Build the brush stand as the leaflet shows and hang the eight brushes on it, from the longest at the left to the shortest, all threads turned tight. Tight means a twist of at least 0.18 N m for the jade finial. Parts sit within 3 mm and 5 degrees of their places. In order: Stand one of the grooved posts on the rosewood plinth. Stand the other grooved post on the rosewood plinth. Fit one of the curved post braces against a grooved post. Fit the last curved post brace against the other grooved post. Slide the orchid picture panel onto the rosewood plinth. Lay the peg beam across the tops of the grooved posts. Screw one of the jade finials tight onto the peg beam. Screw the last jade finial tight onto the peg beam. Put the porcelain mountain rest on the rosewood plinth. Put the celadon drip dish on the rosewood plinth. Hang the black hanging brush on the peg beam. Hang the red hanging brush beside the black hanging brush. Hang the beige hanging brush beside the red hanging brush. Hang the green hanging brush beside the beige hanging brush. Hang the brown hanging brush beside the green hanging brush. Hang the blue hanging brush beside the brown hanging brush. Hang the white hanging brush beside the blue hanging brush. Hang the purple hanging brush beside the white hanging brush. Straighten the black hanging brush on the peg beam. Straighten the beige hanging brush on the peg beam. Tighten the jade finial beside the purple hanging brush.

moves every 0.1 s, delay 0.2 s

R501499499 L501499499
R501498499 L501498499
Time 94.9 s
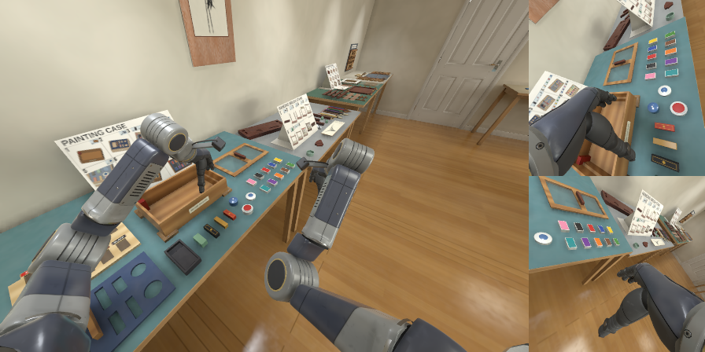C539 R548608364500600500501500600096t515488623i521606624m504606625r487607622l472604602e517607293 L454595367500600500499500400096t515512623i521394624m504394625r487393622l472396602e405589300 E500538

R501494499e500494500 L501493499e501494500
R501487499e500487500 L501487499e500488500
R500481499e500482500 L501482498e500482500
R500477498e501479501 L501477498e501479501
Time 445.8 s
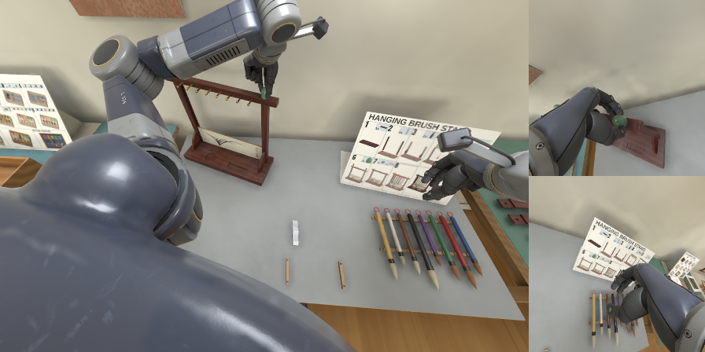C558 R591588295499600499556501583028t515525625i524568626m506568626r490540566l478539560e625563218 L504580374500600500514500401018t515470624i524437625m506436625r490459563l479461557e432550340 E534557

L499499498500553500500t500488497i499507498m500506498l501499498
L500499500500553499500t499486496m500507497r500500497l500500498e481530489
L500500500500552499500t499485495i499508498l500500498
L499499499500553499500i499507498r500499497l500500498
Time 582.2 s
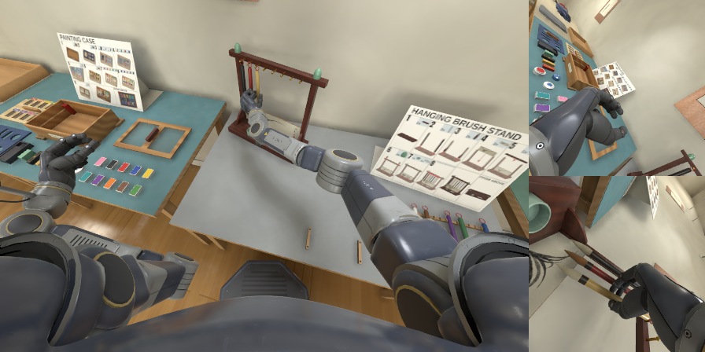C558 R496617425542499591409498542011t514534625i524560626m506560626r490542558l478541553e548594311 L382593337547503588588501453022t515472625i524435625m506435626r490460566l478461560e444635259 E500557

hold
R501497499t502507498i499496498
R501496499
R501495499499499501500
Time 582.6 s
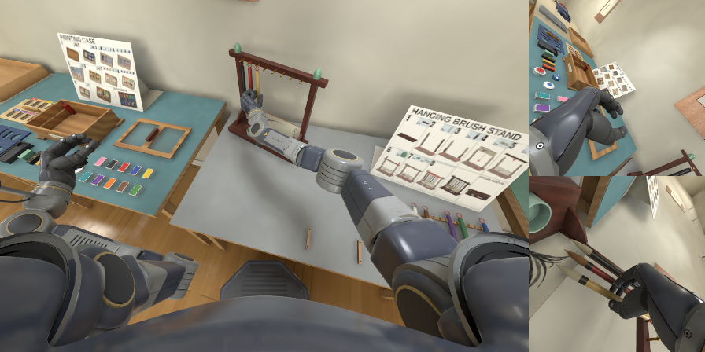C558 R496617425542499591409498542011t514534625i524560626m506560626r490542558l478541553e548594311 L382593337547503588588501453022t515472625i524435625m506435626r490460566l478461560e444635259 E500557

R501496498498499502500
R501498498498499502500
R501500498
R501502499
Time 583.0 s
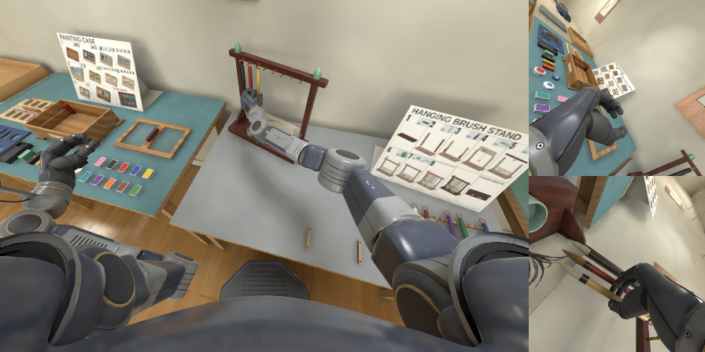C558 R496616425541502591409497541011t515534625i524560625m506560625r490542558l478541553e550594311 L382593337547503588588501453022t515472625i524435625m506435626r490460566l478461560e444635259 E500557

R501502499
hold
hold
hold
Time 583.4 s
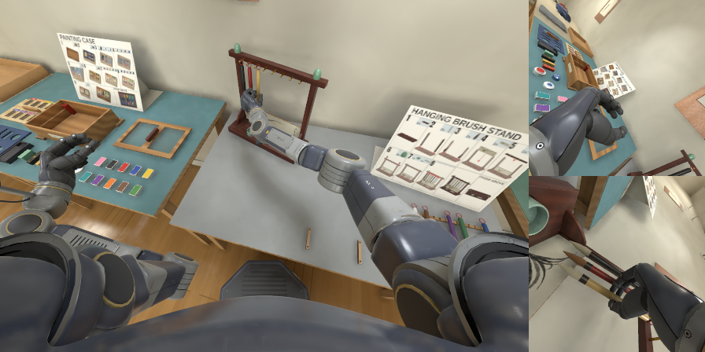C558 R496617425541502591409497541011t515534625i524559625m506560625r490542558l478541553e550594311 L382593337547503588588501453022t515472625i524435625m506435626r490460566l478461560e444635259 E500557

R501500499
hold
hold
R501498498
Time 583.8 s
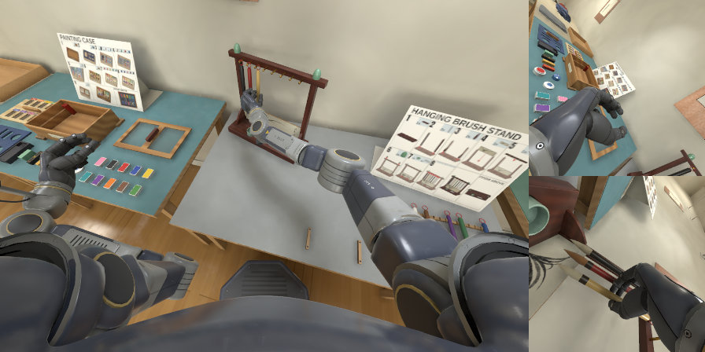C558 R496617426541502591409497541011t514534625i524559625m506560625r490542558l478541553e549594311 L382593337547503588588501453022t515472625i524435625m506435626r490460566l478461560e444635259 E500557

R501496498
R501496499501501499500
R501496499
R501498498501501499500
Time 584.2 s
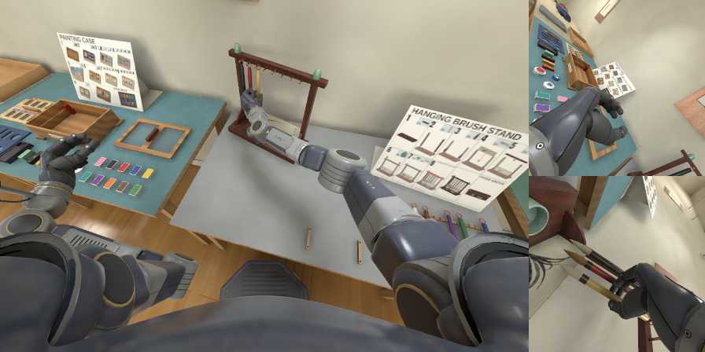C558 R496616425541502591409497541011t515534625i524559625m506560625r490542558l478541553e549594311 L382593337547503588588501453022t515472625i524435625m506435626r490460566l478461560e444635259 E500557

R501500498501501499500
R501502498
R501502498
hold
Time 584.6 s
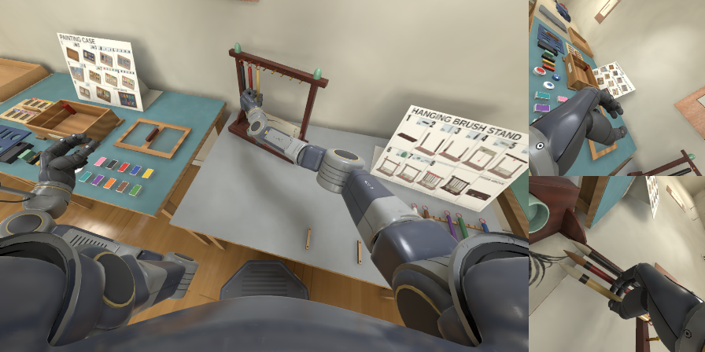C558 R496617425542500591409498542011t515534625i524559625m506560625r490542558l478541553e549594311 L382593337547503588588501453022t515472625i524435625m506435626r490460566l478461560e444635259 E500557

hold
hold
hold
R502500499
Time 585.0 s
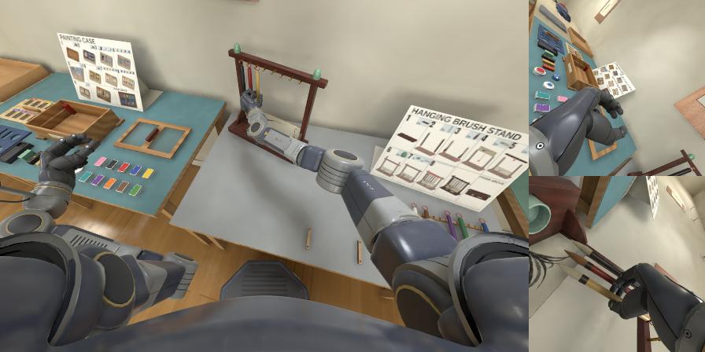C558 R496617425542500591409498542011t514534625i524559625m506560625r490542558l478541553e548595311 L382593337547503588588501453022t515472625i524435625m506435626r490460566l478461560e444635259 E500557

hold
R501498499
R501497499
R501496499
R501495499500501500500
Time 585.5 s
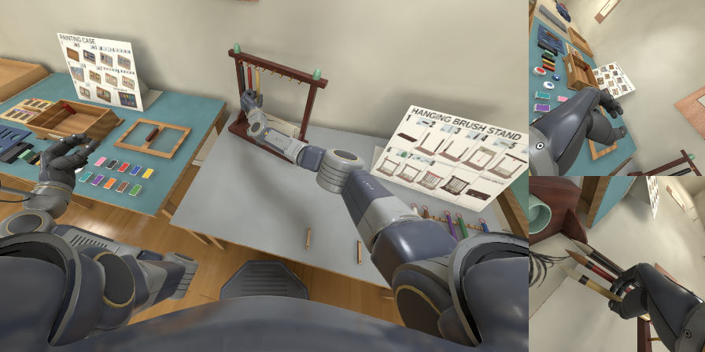C558 R496617425542500591409498542011t514534625i524559625m506560625r490542558l478541553e548595311 L382593337547503588588501453022t515472625i524435625m506435626r490460566l478461560e444635259 E500557

R501497499
R501500499
R501502499
R501502498
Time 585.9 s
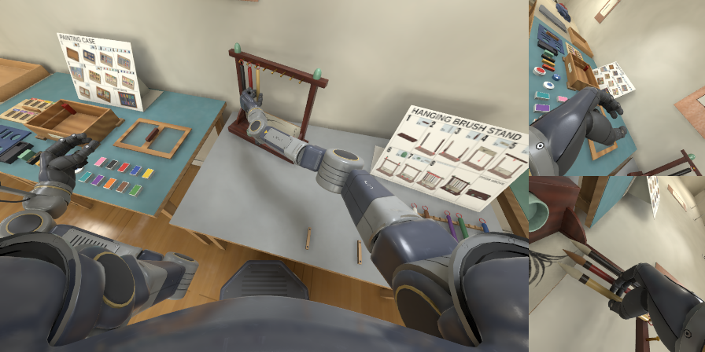C558 R496616425543500590410498543011t515534625i524559625m506560625r490542558l478541553e548594311 L382593337547503588588501453022t515472625i524435625m506435626r490460566l478461560e444635259 E500557

hold
hold
R501500499
hold
